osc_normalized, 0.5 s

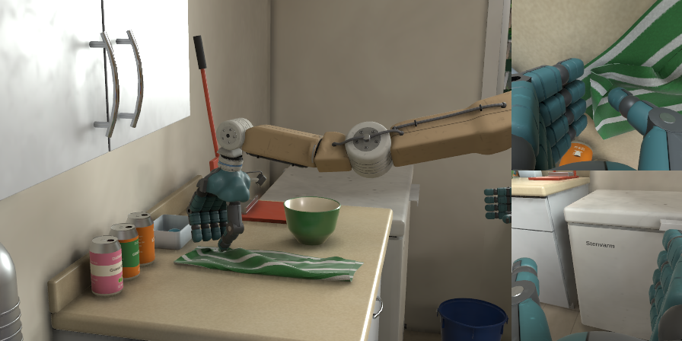R 596 -352 849, 52 84 -13, 85 -53 -2, 156, tips 0 -96 181, 43 93 184, 14 93 184, -14 93 184, -43 93 184. L 560 737 961, 13 12 -98, -98 -10 -14, 29, tips 0 29 180, 43 -26 183, 14 -26 183, -14 -26 183, -43 -26 183. Camera -901 1495 1521, 84 -50 -23, -51 -86 0

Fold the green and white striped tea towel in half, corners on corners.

[0.000, 0.000, 0.000, 0.000, 0.000, 0.000, -1.00, 0.000, 0.000, 0.000, 0.000, 0.000, 0.000, 0.000, 0.000, 0.000, 0.000, 0.000, 0.000, 0.000, 0.000, 0.000, -0.028, -0.010, 0.220, 0.000, 0.000, 0.000, 0.62, 0.000, 0.000, 0.000, 0.000, 0.000, 0.000, 0.000, 0.000, 0.000, 0.000, 0.000, 0.000, 0.000, 0.000, 0.000]
